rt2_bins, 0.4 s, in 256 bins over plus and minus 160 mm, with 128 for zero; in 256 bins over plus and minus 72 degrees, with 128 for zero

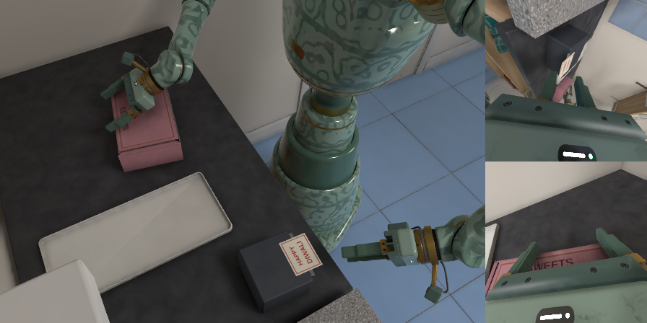R 614 -130 77, 87 -14 -46, -16 -99 -1, 109. L 301 484 114, 78 -46 -43, 48 -1 88, 34. Base. Camera 640 691 880, -26 -53 -81, -90 44 0

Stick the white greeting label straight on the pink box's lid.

0 108 125 174 140 189 129 45 166 107 100 126 100 129 175 128 128 128
